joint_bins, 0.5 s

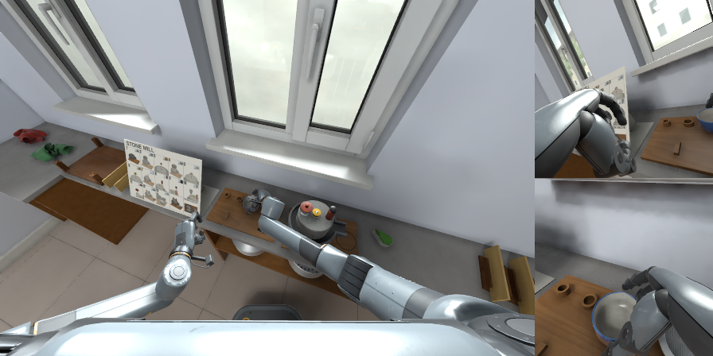R joints 24 6 -53 58 -10 -32 99, 592 72 44, 9 54 -84, 97 -25 -6, 70, tips 17 -12 122, 29 104 124, 6 44 75, -13 40 67. L joints -9 66 -57 112 -62 -58 142, 422 254 146, 57 -9 -81, -78 -36 -51, 13, tips 17 -26 108, 26 -67 109, 6 -44 75, -13 -40 67. Torso joints 773. Base. Head 0 50. Camera 127 1 783, 64 0 -77, 0 -100 0

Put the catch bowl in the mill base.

128 127 128 126 127 129 129 181 127 130 129 128 127 129 128 128 128 128 128 128 128 128 128 128 128 128 128 35 128 128 128 128 128 128 128 128 128 128 128 128 128 128 128 128 128 128
